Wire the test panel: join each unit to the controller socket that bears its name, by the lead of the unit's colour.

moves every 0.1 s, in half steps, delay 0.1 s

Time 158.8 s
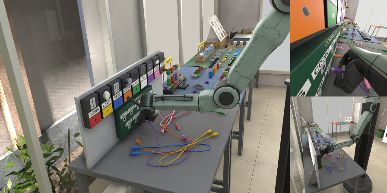C521 R481663576459586529553497585004t520539628i525569630m508555575r486552567e572602506

R493500504
Rt502509497i502490495m500500501r500499501
Rt503511496i502488494
R493500501t503513495i502487493
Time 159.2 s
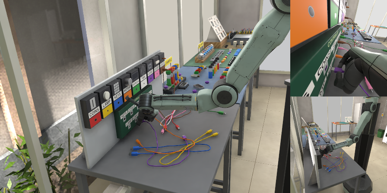C521 R480662576459586529553497585003t519539628i525569630m508555575r486552567e571601506

Rt503515494i502485492
Rt503517493i503484490
Rt504517492i504483489
hold
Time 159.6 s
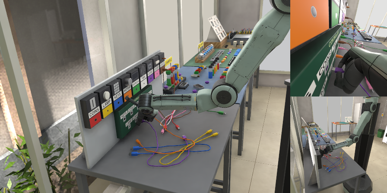C521 R480662577459586529553497585003t519540628i525569631m508555576r486551567e571601506

hold
hold
R498502501
R498500501
